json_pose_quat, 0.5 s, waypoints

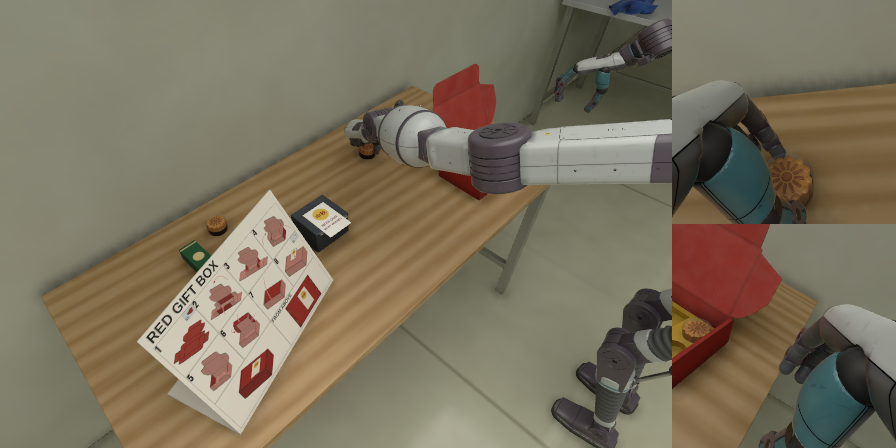R 564 -273 953, 6 19 -98, 99 12 8, 70, tips 21 13 153, 30 103 155, 6 104 155. L 1004 213 818, 8 -42 -90, -98 -20 0, 34, tips 21 -20 153, 22 -93 154, 9 -56 79. Base. Camera 188 1099 1697, 52 -46 -72, -69 -72 -4
{"right": {"position": [0.564, -0.273, 0.953], "rotation": [0.039, -0.659, -0.746, -0.090], "gripper": 0.070, "thumb": [0.021, 0.013, 0.153], "index": [0.030, 0.103, 0.155], "middle": [0.006, 0.104, 0.155]}, "left": {"position": [1.004, 0.213, 0.818], "rotation": [0.139, 0.756, -0.617, 0.169], "gripper": 0.034, "thumb": [0.021, -0.020, 0.153], "index": [0.022, -0.093, 0.154], "middle": [0.009, -0.056, 0.079]}, "base": [0.000, 0.000, 0.000]}

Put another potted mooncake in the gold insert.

{"right": {"gripper": 0.071, "index": [0.030, 0.104, 0.155]}, "left": {"position": [1.003, 0.215, 0.827], "gripper": 0.019, "thumb": [0.022, -0.036, 0.151], "index": [0.024, -0.078, 0.153]}}
